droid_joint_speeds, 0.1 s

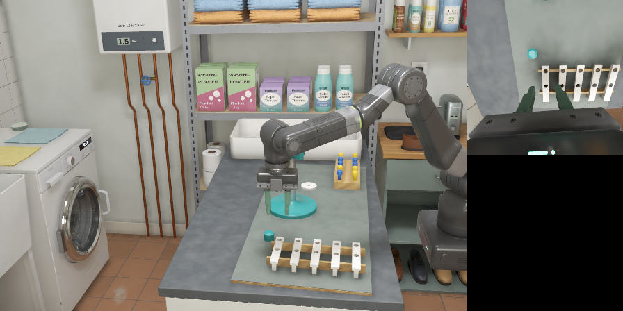R joints -30 47 53 0 80 120, 636 257 150, 0 0 -100, -100 0 0, 40. Torso joints 454. Base. Camera 544 1570 819, 15 -92 -36, -99 -14 -4

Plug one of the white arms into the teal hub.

[-0.26, 0.37, -0.31, 0.01, -0.05, 0.47, 0.64, 0.000, 0.000, 0.000, 0.00]
